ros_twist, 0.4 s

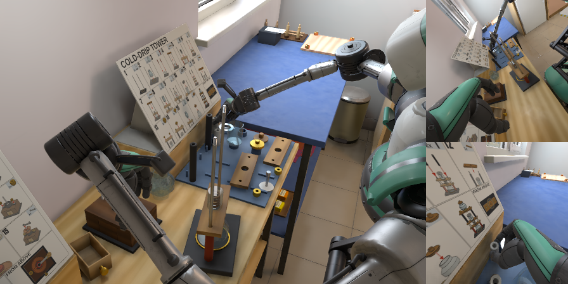R 629 -429 859, 56 10 -82, 18 -98 0, 6, tips 15 31 124, 16 61 125, 6 44 65, -9 41 57, -21 41 52. L 490 298 1100, 0 0 -100, -21 98 0, 66, tips 15 -6 124, 24 -86 125, 6 -87 126, -10 -40 66, -21 -39 60. Base. Camera 186 704 1565, 31 -78 -55, -92 -40 4

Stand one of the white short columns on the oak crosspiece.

right_twist: {linear: {x: -0.032, y: 0.052, z: 0.124}, angular: {x: 0.00, y: 0.00, z: 0.22}}
right_gripper: {position: 0.000}
right_thumb: {thumb_x: 0.000, thumb_y: 0.000, thumb_z: 0.000}
right_index: {index_x: 0.000, index_y: 0.000, index_z: 0.000}
right_middle: {middle_x: 0.000, middle_y: 0.003, middle_z: -0.001}
right_ring: {ring_x: -0.001, ring_y: 0.002, ring_z: -0.003}
right_little: {little_x: -0.001, little_y: 0.003, little_z: -0.002}
left_twist: {linear: {x: 0.000, y: 0.000, z: 0.000}, angular: {x: 0.00, y: 0.00, z: 0.00}}
left_gripper: {position: 0.066}
left_thumb: {thumb_x: 0.000, thumb_y: 0.000, thumb_z: 0.000}
left_index: {index_x: 0.000, index_y: 0.000, index_z: 0.000}
left_middle: {middle_x: 0.000, middle_y: 0.000, middle_z: 0.000}
left_ring: {ring_x: 0.000, ring_y: 0.000, ring_z: 0.000}
left_little: {little_x: 0.000, little_y: 0.000, little_z: 0.000}
cmd_vel: {linear: {x: 0.000, y: 0.000}, angular: {z: 0.000}}
